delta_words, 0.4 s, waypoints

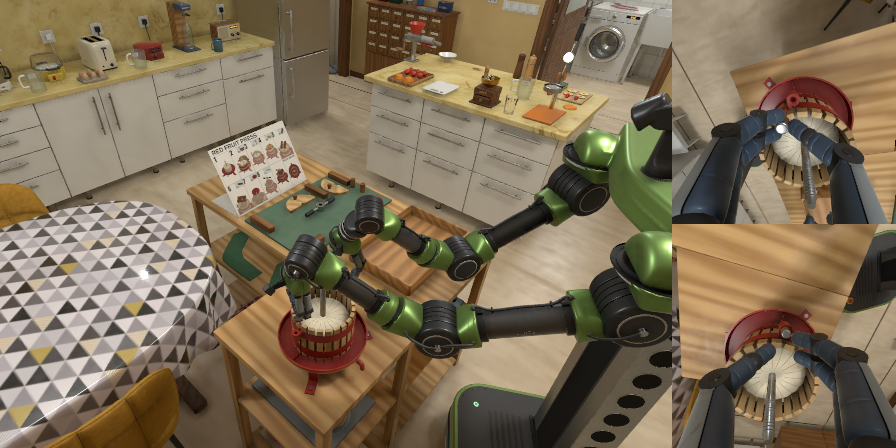R 51 840 892, 8 100 4, 92 -6 -38, 18, tips 0 -18 145, 12 17 146, -12 18 146. L -74 836 730, 4 100 -9, -47 9 88, 4, tips 0 12 144, 12 -8 146, -12 -9 146. Base. Camera 1844, 1 60 80, 100 -2 0

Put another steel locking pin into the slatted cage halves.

R right 1 up 3 tipaway 0 close 1t500501500i500500500m500500500 L left 12 down 11 away 3 tipright 1 close 4t500488495i500509496m500511495 B500500500
